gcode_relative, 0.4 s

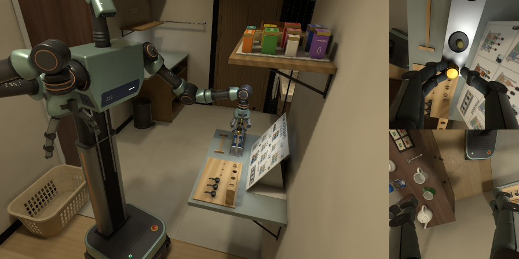R 332 -395 490, 0 0 -100, 0 100 0, 126, tips 0 -75 146, 12 74 147, -12 74 147. L 542 449 164, 0 0 -100, 91 42 0, 21, tips 0 19 145, 12 -19 146, -12 -19 146. Base. Camera 916 -744 882, -42 75 -51, 87 50 3

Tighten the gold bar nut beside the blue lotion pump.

T2 G91 G1 X-0.8 Y0.3 Z0.3 A0.0 B0.1 C16.7 S22.1
